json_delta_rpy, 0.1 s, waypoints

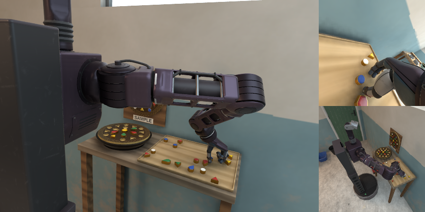R 418 -414 19, 0 0 -100, 50 -87 0, 32, tips 13 17 105, 20 62 105, 6 62 105, -8 34 55, -18 33 50. Base. Camera -351 -411 422, 92 31 -25, 33 -94 7

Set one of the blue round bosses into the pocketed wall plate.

{"arm": {"position": {"x": -4.8, "y": 4.4, "z": 0.0}, "grip": 0.39, "thumb": {"thumb_x": 0.2, "thumb_y": -0.2, "thumb_z": 0.2}, "index": {"index_x": 0.3, "index_y": -1.2, "index_z": 0.3}, "middle": {"middle_x": 0.0, "middle_y": 0.1, "middle_z": 0.0}, "ring": {"ring_x": 0.0, "ring_y": 0.0, "ring_z": 0.1}, "little": {"little_x": 0.4, "little_y": -0.2, "little_z": -0.1}}, "base": {"forward": 0.2, "left": -0.2, "turn_left": 0.0}}
